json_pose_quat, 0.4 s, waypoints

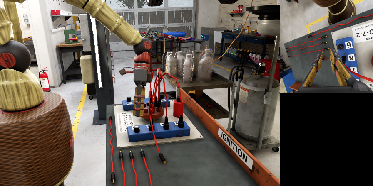R 499 4 169, -12 -38 -92, 10 92 -39, 26. Base. Camera 479 -814 548, 3 94 -34, 100 -5 -4
{"arm": {"position": [0.499, 0.004, 0.169], "rotation": [0.051, -0.063, -0.977, 0.195], "gripper": 0.026}, "base": [0.000, 0.000, 0.000]}

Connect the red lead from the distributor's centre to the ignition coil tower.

{"arm": {"position": [0.537, -0.058, 0.142], "rotation": [0.047, -0.359, -0.929, 0.070]}}
